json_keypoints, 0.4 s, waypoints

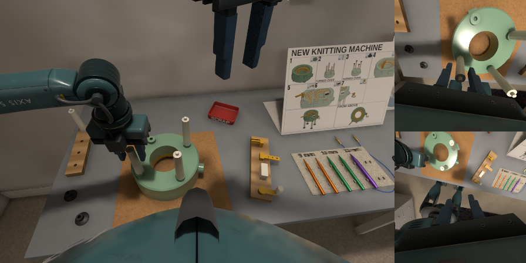R 341 -53 423, -2 -2 -100, 56 -83 1, 38. L 371 158 163, 1 0 -100, -2 -100 0, 38. Base. Head 0 49. Camera 107 0 553, 66 0 -75, 0 -100 0
{"right": {"points": [343.1, -50.8, 543.1, 324.5, -29.1, 423.1, 356.6, -77.3, 423.3]}, "left": {"points": [369.2, 157.3, 282.6, 370.2, 128.6, 162.5, 371.3, 186.8, 162.8]}, "base": [0.0, 0.0, 0.000], "head": [-0.001, 0.854]}

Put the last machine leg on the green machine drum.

{"right": {"points": [343.1, -50.8, 543.1, 324.5, -29.1, 423.0, 356.6, -77.3, 423.3]}, "left": {"points": [376.9, 163.4, 337.9, 379.3, 134.7, 217.8, 375.8, 192.9, 218.0]}, "base": [0.0, -0.1, 0.000]}
